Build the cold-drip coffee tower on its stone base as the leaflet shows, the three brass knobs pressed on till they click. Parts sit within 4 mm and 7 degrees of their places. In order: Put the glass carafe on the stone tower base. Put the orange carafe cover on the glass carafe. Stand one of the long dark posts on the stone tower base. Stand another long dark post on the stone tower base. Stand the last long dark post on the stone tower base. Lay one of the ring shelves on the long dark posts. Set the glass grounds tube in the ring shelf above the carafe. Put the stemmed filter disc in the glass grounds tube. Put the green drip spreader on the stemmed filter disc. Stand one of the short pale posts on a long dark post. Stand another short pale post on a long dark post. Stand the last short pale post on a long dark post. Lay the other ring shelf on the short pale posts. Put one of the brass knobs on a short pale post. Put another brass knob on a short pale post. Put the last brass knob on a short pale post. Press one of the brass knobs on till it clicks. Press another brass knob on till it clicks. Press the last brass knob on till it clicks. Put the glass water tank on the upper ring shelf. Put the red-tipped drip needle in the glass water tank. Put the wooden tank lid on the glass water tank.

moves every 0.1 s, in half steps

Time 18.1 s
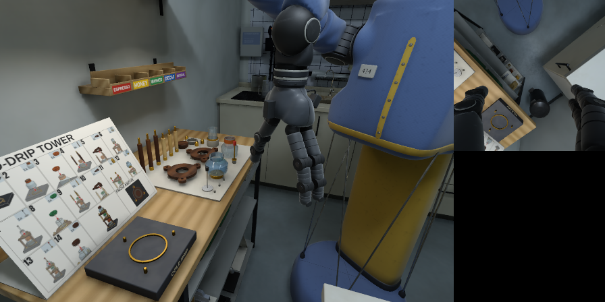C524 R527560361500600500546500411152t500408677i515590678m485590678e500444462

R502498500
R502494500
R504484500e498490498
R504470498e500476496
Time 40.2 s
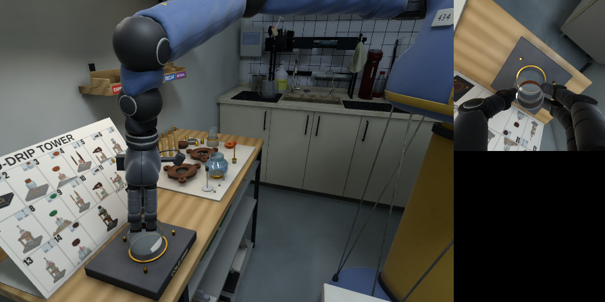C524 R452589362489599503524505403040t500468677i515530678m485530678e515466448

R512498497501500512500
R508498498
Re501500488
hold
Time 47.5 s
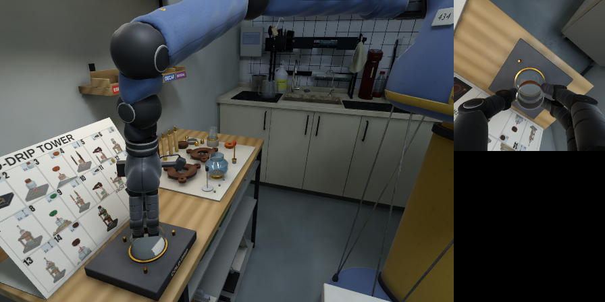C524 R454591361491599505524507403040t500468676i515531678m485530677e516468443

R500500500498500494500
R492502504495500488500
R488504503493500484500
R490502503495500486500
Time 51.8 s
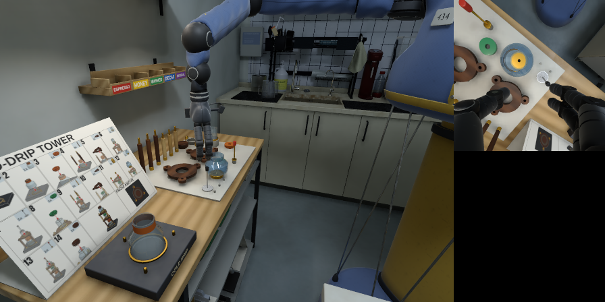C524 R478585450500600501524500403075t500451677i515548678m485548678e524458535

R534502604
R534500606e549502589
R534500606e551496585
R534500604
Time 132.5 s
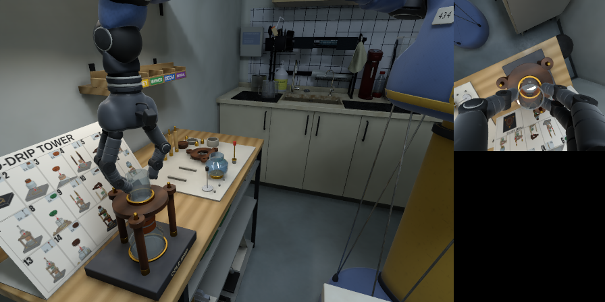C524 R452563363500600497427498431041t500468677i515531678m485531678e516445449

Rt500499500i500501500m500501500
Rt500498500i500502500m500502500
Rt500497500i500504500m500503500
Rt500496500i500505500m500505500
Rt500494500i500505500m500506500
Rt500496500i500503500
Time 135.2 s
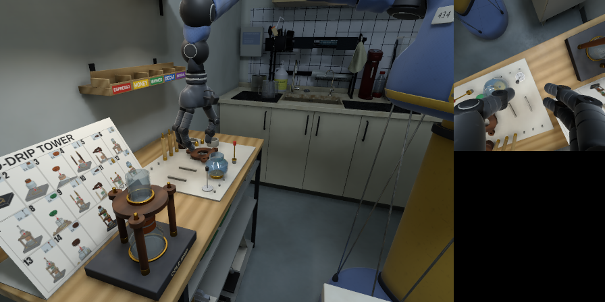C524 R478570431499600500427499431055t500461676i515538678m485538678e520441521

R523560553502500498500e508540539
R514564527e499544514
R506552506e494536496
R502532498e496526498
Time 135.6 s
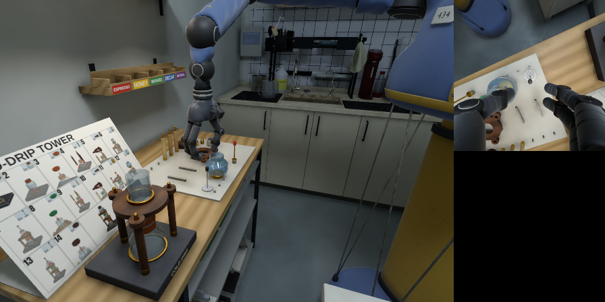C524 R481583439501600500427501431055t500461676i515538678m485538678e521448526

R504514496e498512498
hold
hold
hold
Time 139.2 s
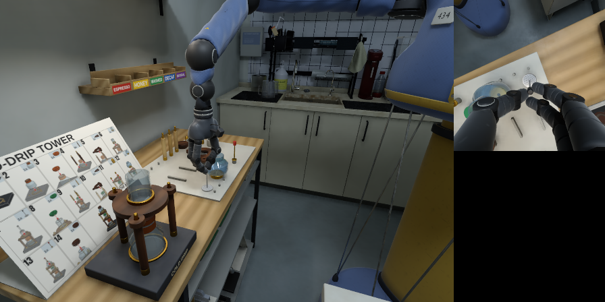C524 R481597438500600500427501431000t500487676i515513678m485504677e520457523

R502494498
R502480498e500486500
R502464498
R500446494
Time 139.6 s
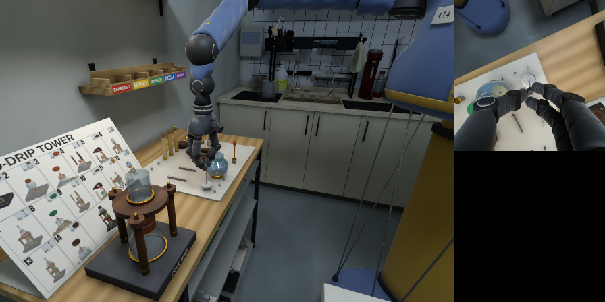C524 R480592438500600500427500431000t500487676i515514678m485503677e520454524

R500440492500500500500
R499442486
R497454486
R499474490
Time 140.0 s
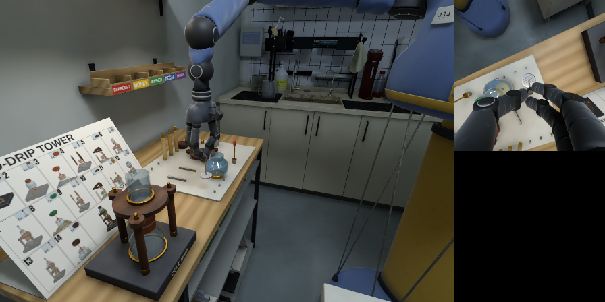C524 R480582436500600500427500431000t500487676i515514678m485503677e520449524

hold
hold
hold
hold
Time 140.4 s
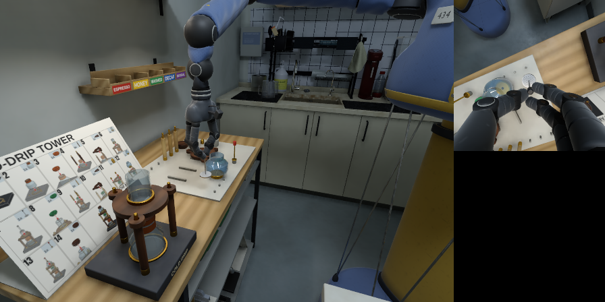C524 R480582436500600500427500431000t500487676i515514678m485503677e520448524

R494476472e493488478
R481456445498500500500e487480451
R472440422e484474435
R473438416e484478431
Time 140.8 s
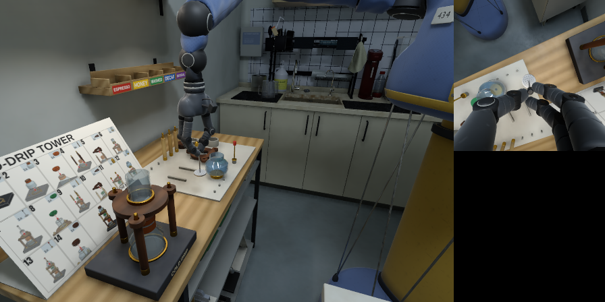C524 R475573425500600499427500431000t500487676i515514678m485503677e518444516

R469430412498500500500e486474429
R469432416e488474427
R471432416498500500500e490474425
R471432414
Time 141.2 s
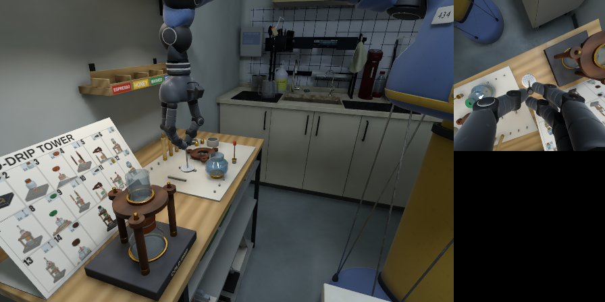C524 R469561409501600498427499431000t500487676i515514678m485503677e516438501

R469432414498500502500
R469434414
R469434414498500500500
R471434416498500500500e503472410
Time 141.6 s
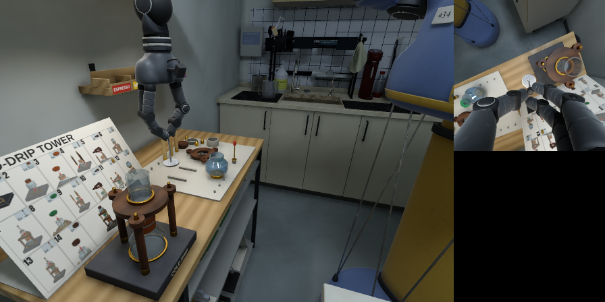C524 R461546389502600497427499431000t500487676i515514678m485503677e515432484

R471434416e512452401
R471430414498500502500e516452397
R471430414e516470397
R473440420498500500500e514490401
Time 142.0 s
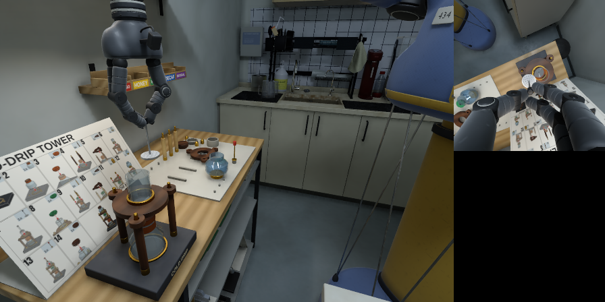C524 R454532372502600495427498431000t500487676i515514678m485503677e518423464

R476474434e511508416
R485512455
R493532478
R498528492498500502500
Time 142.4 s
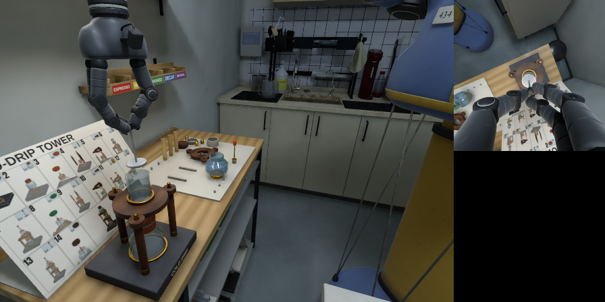C524 R450534364502600495427498431000t500487676i515514678m485503677e519425451

R504516498
hold
hold
hold
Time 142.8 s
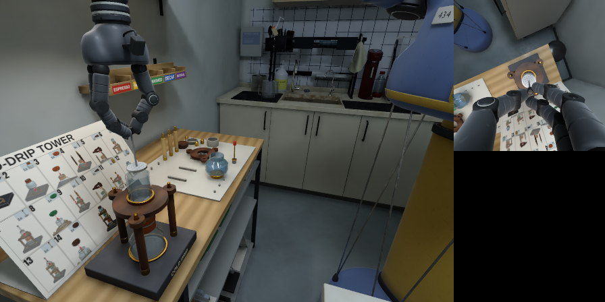C524 R451536364502600494428497431000t500487676i515514678m485503677e518427452

hold
hold
hold
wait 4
R506498500
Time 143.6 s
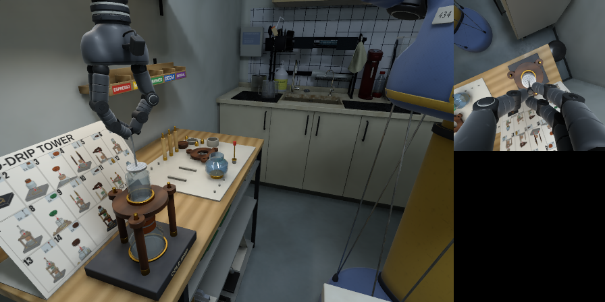C524 R451536364502600494428497431000t500487676i515514678m485503677e518427452

hold
hold
hold
R504502500500500502500t500503499i500494498
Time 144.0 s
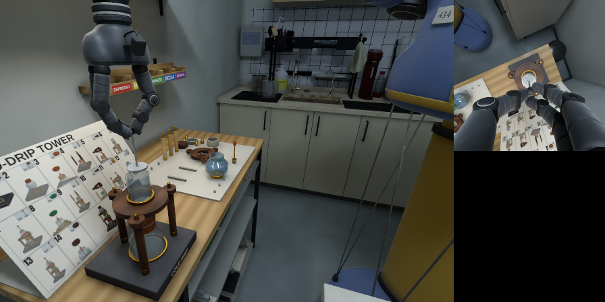C524 R451536364502600494428497431000t500487676i515514678m485503677e518427453

R504508500500500504500
R504514500
R504514500
R502514500
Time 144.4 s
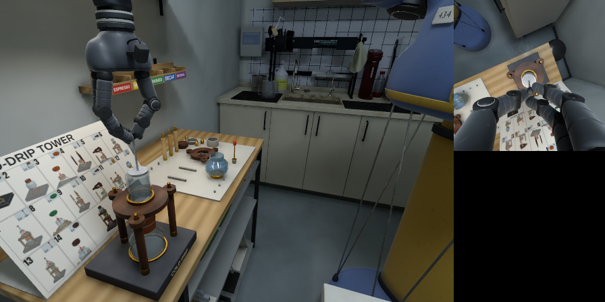C524 R451539364500600494428496431000t500487676i515513678m485503677e518428454

R502512498
R504508498
hold
hold
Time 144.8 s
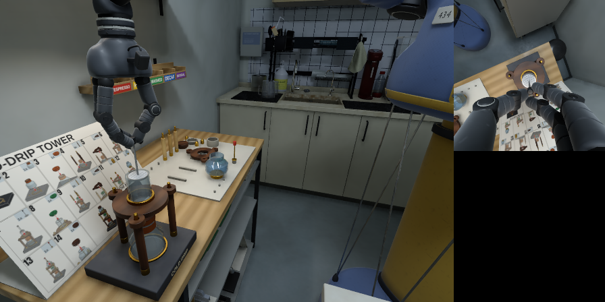C524 R451541364500600494428496431000t500487676i515513678m485503677e517429454

hold
hold
R502520498
R502544498502500500500
R504560498e495540476
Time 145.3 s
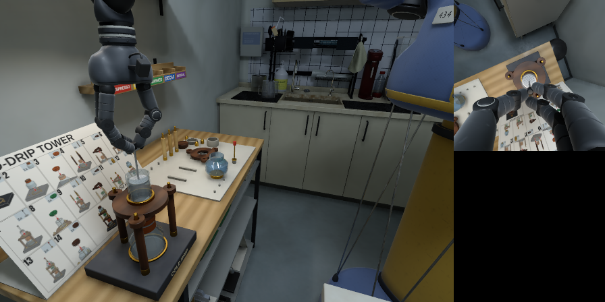C524 R451546364500600494428496431000t500487676i515513678m485503677e517433453

R504556496
R504548498
R504536500502500500500
R504516500
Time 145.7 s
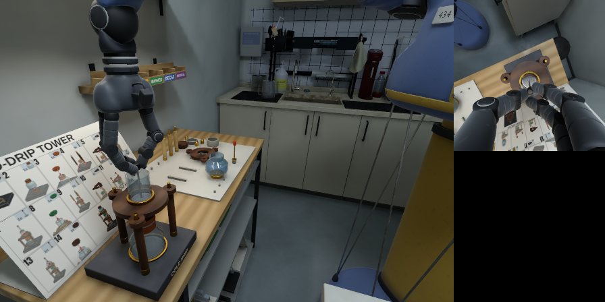C524 R451556364500600495428497431000t500487676i515513678m485503677e516438452

hold
R504500498
hold
hold
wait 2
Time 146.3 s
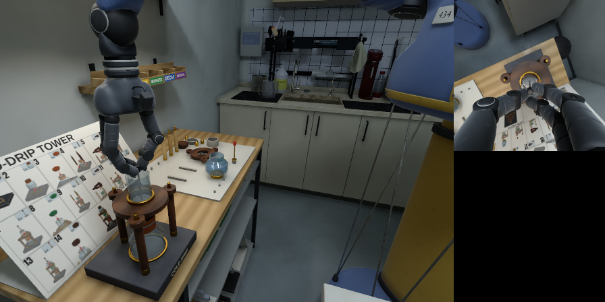C524 R451557364500600496428497431000t500487676i515513678m485503677e516439451

hold
R504498498t500501500i500497499
R504496498t500501500i500499500
R502488498t500498500i500502500m500502500
R504478502t500497500i500503500m500503500
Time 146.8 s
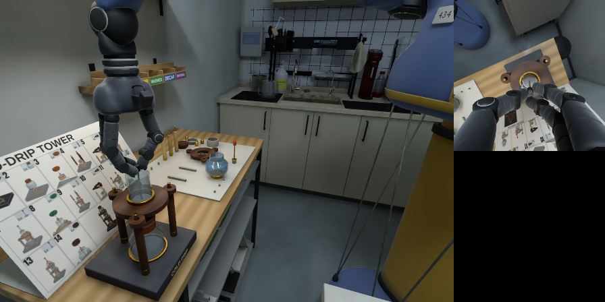C524 R451556364500600496428497431000t500486676i515515679m485503677e516439451

R509458515t500496499i500504499m500505500
R516446533t500492500i500507500m500513501
R524468564500502500500t500484500i500515500m500522501e494476566
R533504590t500478501i500521500m500528501e491492590
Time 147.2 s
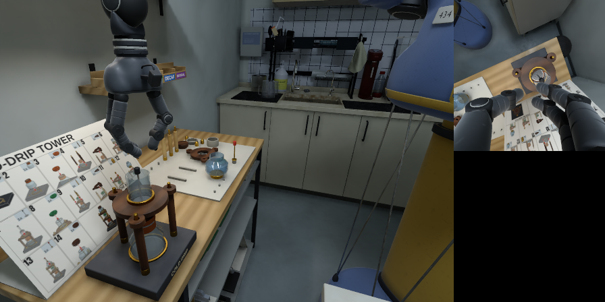C524 R454548371500600496427497431019t500478676i515522678m485515677e516432461

R534526602t500474501i500526500m500530501e490506598
R534528600500502500500t500480500m500524500e494506598
R536528598502504498500
R538526598m500507500
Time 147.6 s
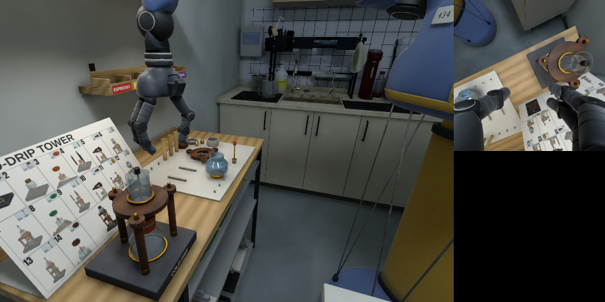C524 R461555395500600496426497433073t500451677i515547678m485547678e515432484

R538526598502502498500
R536528600e509514593
R534528600502502500500e513510591
R536526600e515512587
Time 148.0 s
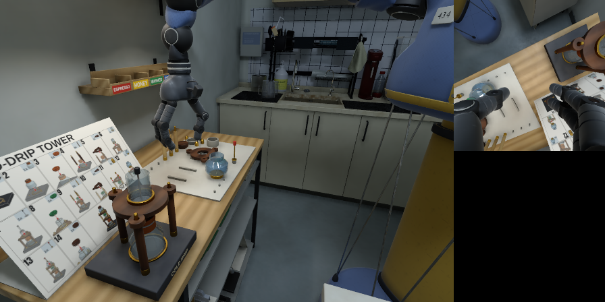C524 R469562417499600497425497434075t500450677i515548678m485548678e517434505

R538528600502502498500e517514585
R536528598502502498500
R534526598
R536528600502502500500e527516586
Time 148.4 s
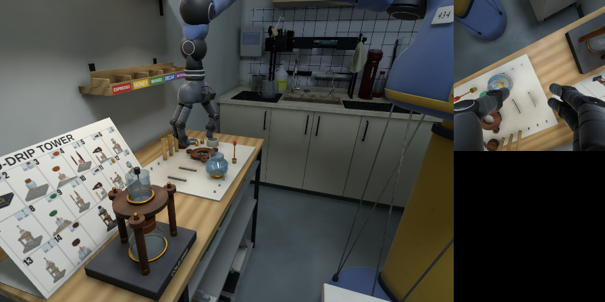C524 R476568438500600498424498435075t500450677i515548678m485548678e522436524

R536528600e529512580
R536526598502502498500
R536526598502502498500
R536526600502504500500
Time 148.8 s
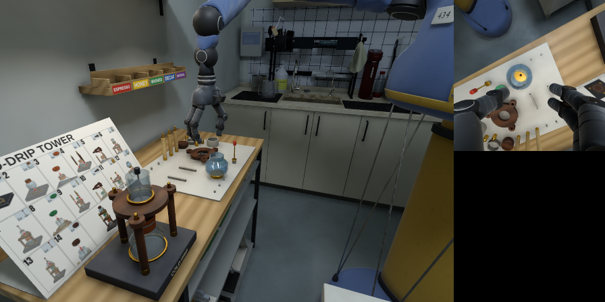C524 R483575459500600499423499436075t500450677i515548678m485548678e529439542

R536528600
R536528598502502500500e549542589
R534528596e551546585
R533532592502502498500e548538573
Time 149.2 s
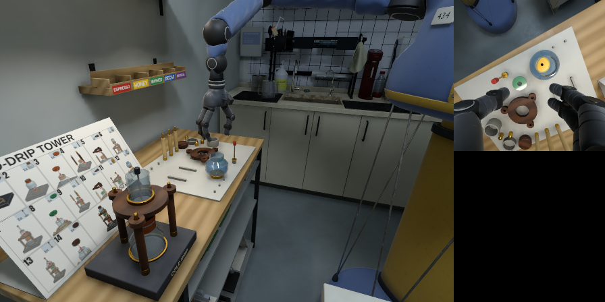C524 R490581480500600499422499437075t500450677i515548678m485548678e540446561

R524542566e533550550
R516552537e516556527
R507548514e504544508
R504532502
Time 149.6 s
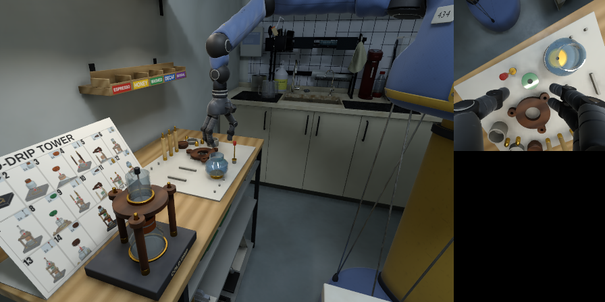C524 R493591488501600500422500437075t500450677i515548678m485548678e545455568

R502514496
R502502498
hold
hold
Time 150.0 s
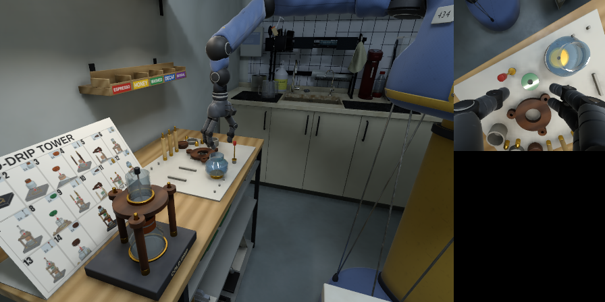C524 R493593488500600500422500437075t500450677i515548678m485548678e545456568

hold
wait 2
R502496496
hold
hold
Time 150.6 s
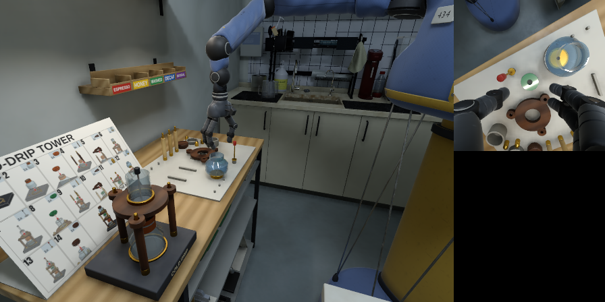C524 R493593487500600500422500437075t500450677i515548678m485548678e544456567

hold
R502520498t500505500i500495500m500495500
R502544498
R504558498t500505500i500495500m500495500
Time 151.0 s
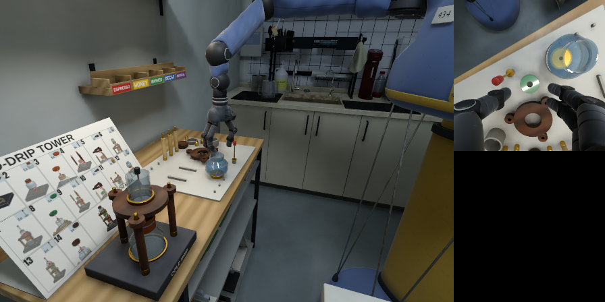C524 R493599487501600500422501437068t500454677i515544678m485544678e543459566

R502558498t500505500i500495500m500495500e487530485
R504556498500502502500t500505500i500495500m500495500e489528485
R502548500t500505500i500495500m500495500
R504538500t500505500i500494500m500495500
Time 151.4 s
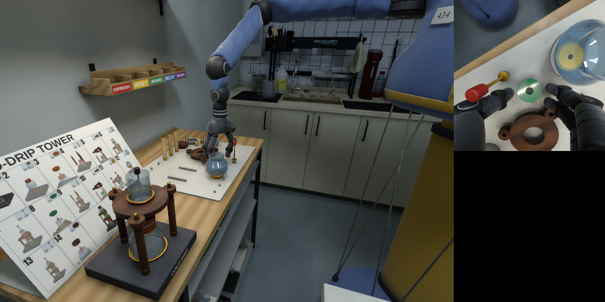C524 R493611488500600500421500438057t500460677i515539678m485539678e541464564

R504532498t500505500i500494500m500495500
R502516498t500505500i500494500m500495500
Rt500505500i500494500m500495500
Rt500505500i500494500m500495500
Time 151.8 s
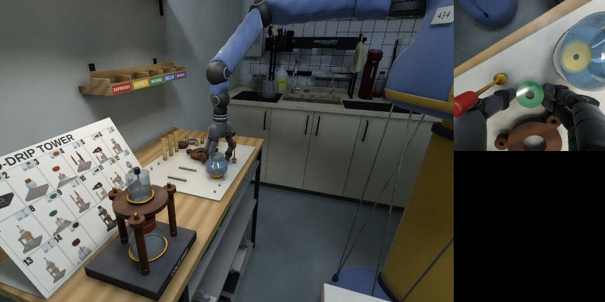C524 R493614487500600500421500438048t500464677i515534679m485534678e541467563

Rt500499500i500498500m500495500
Rt500504499i500496499m500497499
Rt500511497i500492498m500493498
Rt500517495i500488496m500489497
Rt500517495i500488497
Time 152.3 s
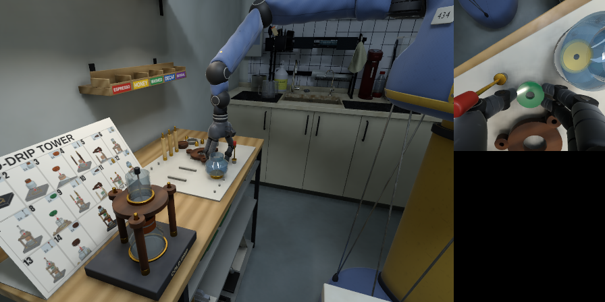C524 R493614487500600500421500438044t500466676i515532678m485533678e541467563

Ri500487497m500487497
hold
hold
R502480498
R502462498
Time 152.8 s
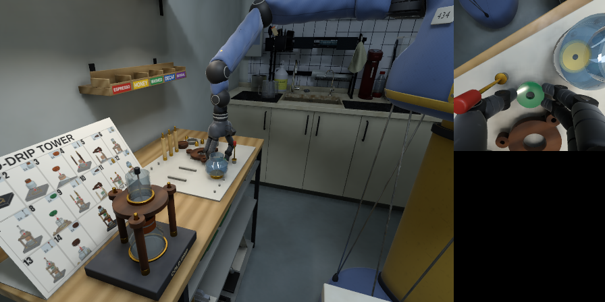C524 R493612487500600500421500438043t500466676i515532678m485532678e541466563

R502444498e504474506
R504438498
R500440498
R502452500
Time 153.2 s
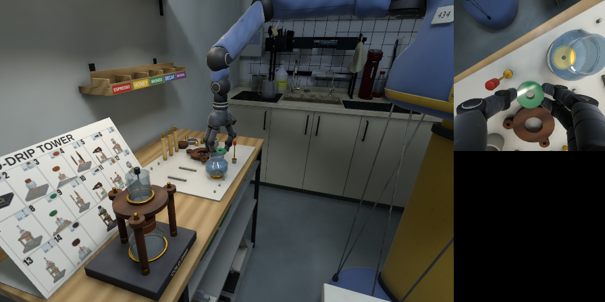C524 R493601487500600500421499438043t500466676i515532678m485532678e543461566

R502472498
R502488498
hold
hold
